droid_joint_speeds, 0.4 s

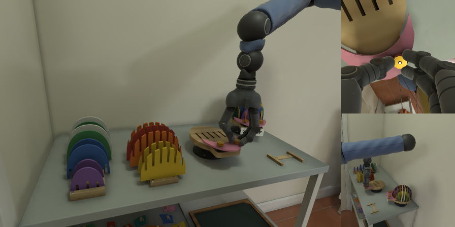R joints 110 45 -124 137 -67 -4 -39, 517 -224 916, 0 0 -100, -80 -60 0, 11, tips 0 -17 176, 15 16 177, -15 16 177. Torso joints 715. Camera 266 432 1216, 62 -72 -32, -75 -66 5

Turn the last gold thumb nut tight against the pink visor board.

[-0.03, 0.03, 0.02, 0.00, -0.02, -0.02, 1.80, 1.00, 0.000, 0.000, 0.000, 0.000, 0.000, 0.000, 0.000, 0.000, 0.000, 0.003]
